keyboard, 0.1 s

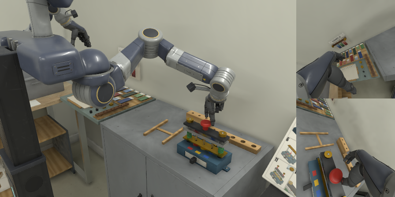R 242 482 887, 0 100 0, 12 0 99, 53, tips 7 14 124, 24 82 126, 7 81 125, -10 40 66, -22 39 59. L -351 252 1257, 0 100 -1, -54 0 -84, 96, tips 15 12 123, 21 -106 124, 4 -106 125, -13 -107 122, -28 -104 102. Base. Camera 1555, -1 40 92, 100 2 0

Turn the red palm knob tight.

R> a4 s3 z5 thumb 1 -1 0
